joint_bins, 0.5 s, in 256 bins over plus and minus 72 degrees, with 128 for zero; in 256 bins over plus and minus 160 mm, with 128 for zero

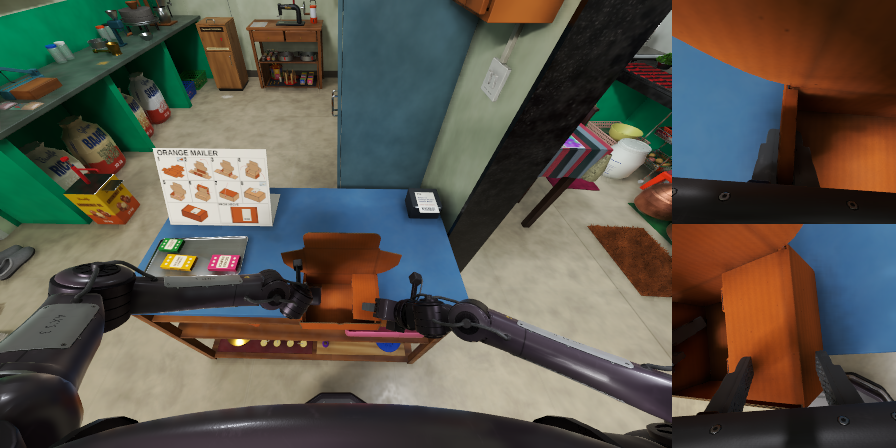R joints 17 58 -64 113 -21 -29 106, 395 -116 883, 40 42 -82, -2 -89 -46, 60. L joints 55 33 -105 92 -26 -52 123, 474 98 827, 51 0 -86, -2 -100 -2, 9. Torso joints 871. Base. Head 0 50. Camera 132 -1 1578, 64 0 -77, 0 -100 0

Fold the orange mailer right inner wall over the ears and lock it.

136 113 125 118 118 104 125 121 128 128 128 128 128 128 128 0 128 128 128 128 128 128
